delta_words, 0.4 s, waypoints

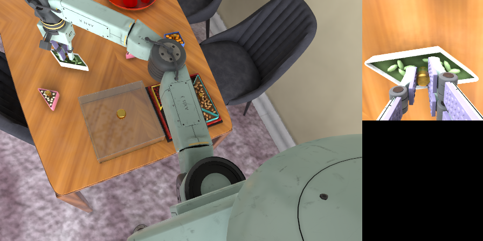R -275 724 528, 0 100 0, -97 0 25, 13. Base. Camera 1544, 18 91 38, 98 -19 0

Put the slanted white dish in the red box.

R right 93 up 48 near 44 cw 14 close 13 B500500500
